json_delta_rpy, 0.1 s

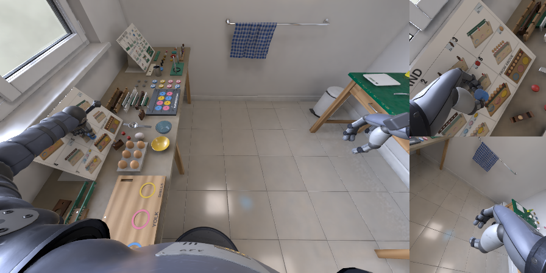R 439 -381 1161, 0 0 -100, 100 0 0, 29, tips 15 25 124, 23 69 125, 6 69 125, -10 40 66, -22 39 59. L 506 669 916, 0 0 -100, -32 -95 0, 19, tips 15 -30 124, 24 -63 126, 6 -63 125, -10 -43 56, -22 -42 51. Base. Head 9 53. Camera 124 11 1523, 60 9 -79, 15 -99 0

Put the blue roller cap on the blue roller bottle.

{"left": {"position": {"x": -5.1, "y": -2.8, "z": 0.0}, "rotation": {"roll": 0.0, "pitch": 0.0, "yaw": -0.2}, "grip": 0.04}}
